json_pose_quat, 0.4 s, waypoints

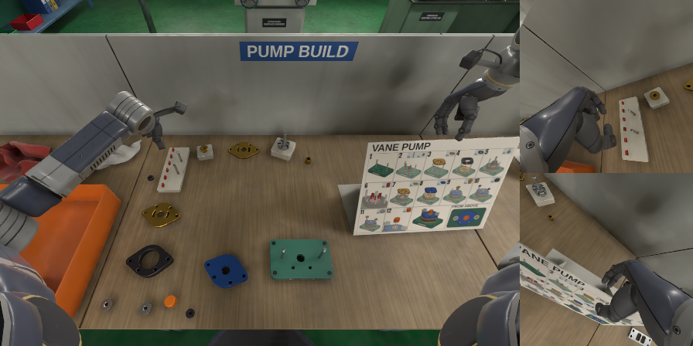R 552 -495 288, -47 -1 -88, 88 2 -47, 40, tips 15 20 124, 24 75 125, 6 74 125, -10 41 64, -22 40 58. L 625 307 185, 4 2 -100, -92 -38 -4, 11, tips 17 -27 105, 18 -63 106, 6 -43 73, -10 -40 65, -21 -39 59. Base. Head 0 53. Camera 109 -1 705, 60 0 -80, 0 -100 0
{"right": {"position": [0.552, -0.495, 0.288], "rotation": [0.169, -0.678, -0.694, 0.175], "gripper": 0.040, "thumb": [0.015, 0.020, 0.124], "index": [0.024, 0.075, 0.125], "middle": [0.006, 0.074, 0.125], "ring": [-0.010, 0.041, 0.064], "little": [-0.022, 0.040, 0.058]}, "left": {"position": [0.625, 0.307, 0.185], "rotation": [0.017, -0.831, 0.555, -0.010], "gripper": 0.011, "thumb": [0.017, -0.027, 0.105], "index": [0.018, -0.063, 0.106], "middle": [0.006, -0.043, 0.073], "ring": [-0.010, -0.040, 0.065], "little": [-0.021, -0.039, 0.059]}, "base": [0.000, 0.000, 0.000], "head": [-0.001, 0.926]}

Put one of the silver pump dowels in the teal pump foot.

{"right": {"position": [0.560, -0.495, 0.304], "rotation": [0.170, -0.677, -0.694, 0.175], "thumb": [0.014, 0.020, 0.124], "index": [0.023, 0.075, 0.125], "ring": [-0.010, 0.040, 0.066], "little": [-0.021, 0.039, 0.060]}, "left": {"position": [0.674, 0.308, 0.088], "rotation": [0.029, -0.865, 0.500, -0.018], "gripper": 0.012, "thumb": [0.017, -0.028, 0.107], "index": [0.018, -0.066, 0.107], "middle": [0.006, -0.043, 0.075], "ring": [-0.010, -0.040, 0.066], "little": [-0.021, -0.039, 0.060]}}
